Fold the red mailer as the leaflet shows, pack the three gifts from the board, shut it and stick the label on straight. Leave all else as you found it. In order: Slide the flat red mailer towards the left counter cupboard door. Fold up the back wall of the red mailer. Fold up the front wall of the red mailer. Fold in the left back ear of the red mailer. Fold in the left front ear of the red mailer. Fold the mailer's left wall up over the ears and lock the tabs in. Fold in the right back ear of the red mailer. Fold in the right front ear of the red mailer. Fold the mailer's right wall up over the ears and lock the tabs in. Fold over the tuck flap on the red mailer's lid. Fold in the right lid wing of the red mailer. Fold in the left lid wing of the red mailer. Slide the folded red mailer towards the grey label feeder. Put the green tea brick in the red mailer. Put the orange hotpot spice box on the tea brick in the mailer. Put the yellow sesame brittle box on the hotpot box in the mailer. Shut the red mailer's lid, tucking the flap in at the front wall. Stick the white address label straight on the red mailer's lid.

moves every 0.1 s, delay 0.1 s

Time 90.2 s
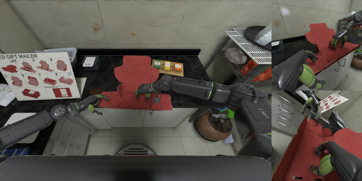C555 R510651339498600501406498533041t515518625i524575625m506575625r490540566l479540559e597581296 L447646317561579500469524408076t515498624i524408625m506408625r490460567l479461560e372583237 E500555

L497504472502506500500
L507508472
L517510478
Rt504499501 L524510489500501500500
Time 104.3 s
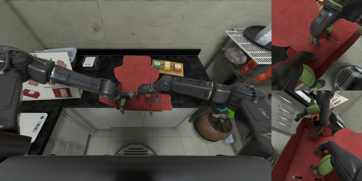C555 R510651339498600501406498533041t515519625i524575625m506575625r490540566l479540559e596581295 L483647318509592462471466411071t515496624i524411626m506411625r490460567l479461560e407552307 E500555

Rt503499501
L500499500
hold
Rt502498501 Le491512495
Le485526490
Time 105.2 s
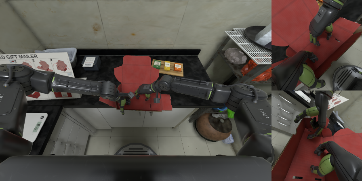C555 R510652339498600501406498533041t515519624i524575625m506575625r490540566l479540559e596581296 L483648318509592462471466411071t515496624i524411626m506411625r490460567l479461560e400569301 E500555

Le493532484
Le495531484
Rt503498501 L500500499500500499500e497530483
Le499529483
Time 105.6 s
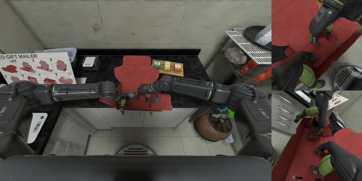C555 R510652339498600501406498533041t515519624i524575625m506575625r490540566l479540559e596581296 L483647318510592462471466410071t515496624i524411626m506411625r490460567l479461560e398582294 E500555

L500499499e502530482
Le505531482
L501500499e507530482
Le510530481
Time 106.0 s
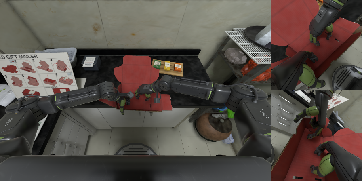C555 R510652339498600501406498533041t515519624i524575625m506575625r490540566l479540559e596581296 L483647318510592462471466410071t515496624i524411626m506411625r490460567l479461560e400595286 E500555

Le512529481
L500500499e510522485
Le505510493
L500499499500501500500
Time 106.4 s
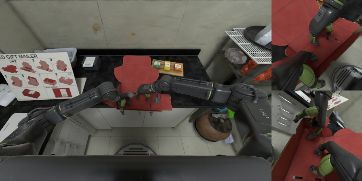C555 R510652339498600501406498533041t515519624i524575625m506575625r490540566l479540559e596581296 L483648318510592462472466410071t515496624i524411626m506411625r490460567l479461560e403604280 E500555

L500499500
hold
L501499500
L502498505497500501500
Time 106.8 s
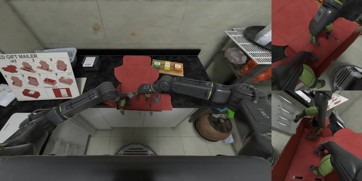C555 R510652339498600501406498533041t515519624i524575625m506575625r490540566l479540559e596581296 L483648318510592462471466410071t515496624i524411626m506411625r490460567l479461560e403604280 E500555

L502498513493500502500
L502498518491500503500
L503498518491500503500
L502501511494500502500t499498500
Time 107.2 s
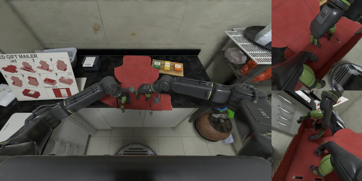C555 R510652339498600501406498533041t515519624i524575625m506575625r490540566l479540559e596581296 L483647323507588453472456414073t515498624i524411626m506411625r490460567l479461560e409602287 E500555

L501505504t499497500
L500507500
L499509499t500496501
L499509499t500495501m500496501
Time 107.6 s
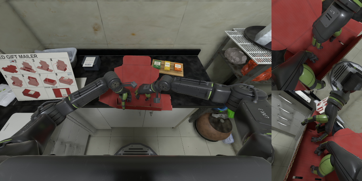C555 R510652339498600501406498533041t515519624i524575625m506575625r490540566l479540559e596581296 L484648326506587451473454416071t515499624i524412626m506414624r490460567l479461560e411602288 E500555

L499509498t500494501m500494502
Lt500492501m500492502
Lt500491501i500496500
Lt500490500m500490501
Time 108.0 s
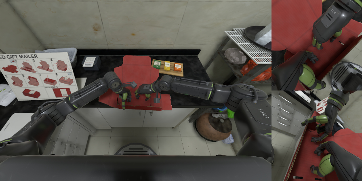C555 R510652340498600502406498533041t515519624i524575625m506575625r490540566l479540559e596581296 L484648327506587451473455415071t515500624i524413626m506416625r490460567l479461560e411602288 E500555

L498510498t500489500i499495499m500489501
Rt504497501 L498511498m500488501
Lt499493501i499494500m501486502
Li500493500m501485502
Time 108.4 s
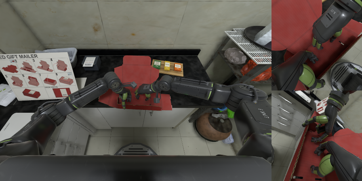C555 R510652340498600502406498533041t514519624i524575625m506575625r490540566l479540559e596581296 L484648327506587452472455415064t516494624i524414625m506416624r490460567l479461560e411602288 E500555

Lm501484502
L498511498t499495501i499492500m501483502
R502510496 Lt499496500m501482501
R504497497496505503500 Li499491499m501481501
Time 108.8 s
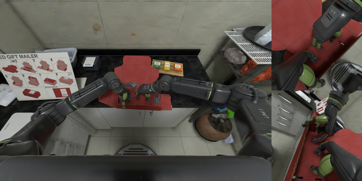C555 R510652340498600502406498533040t514520624i524575625m506575625r490540566l479540559e596581296 L484648327506587452472455415065t515494625i524413626m506416625r490460567l479461560e411602288 E500555

R506480497492512506500t505496501 Lm501480501
R508465501491515508500t501498500e518485493 Lt499497500i499490499m501479501
R510460501490515507500t498501500 Lm501477501
R515465500489515506500t497502499 Li499489499m501476501
